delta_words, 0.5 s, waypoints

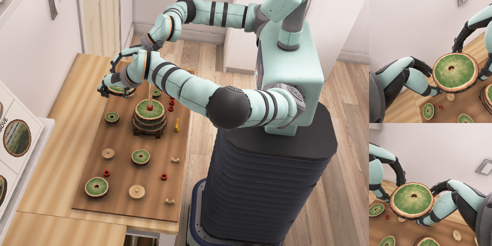R -108 787 942, -15 87 -48, -96 -1 28, 67, tips 10 0 104, 19 82 105, 5 77 105. L -125 786 856, 2 97 24, 99 1 -10, 39, tips 13 -13 105, 18 -65 106, 4 -65 105. Base. Camera 1083, 7 72 69, 99 -10 0

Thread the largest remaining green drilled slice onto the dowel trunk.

R right 34 down 4 away 52 ccw 6 close 13t504503501i501497501m500500500 L right 44 down 2 away 54 ccw 6 tipright 1 close 15t505496500i501504500 B500500500
